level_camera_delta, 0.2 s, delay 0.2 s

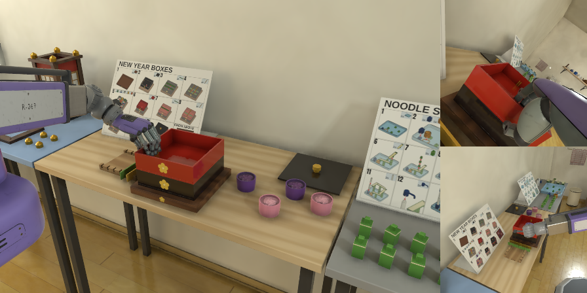R -209 513 991, 31 95 -6, 91 -32 -26, 24, tips 15 28 121, 21 70 122, 3 65 123, -13 64 119, -29 66 108. Base. Camera 619, 0 45 89, 100 0 0

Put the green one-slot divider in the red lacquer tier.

R500496499500500500503t500498501i500501501m500503501r500505500l501505500 B500500500
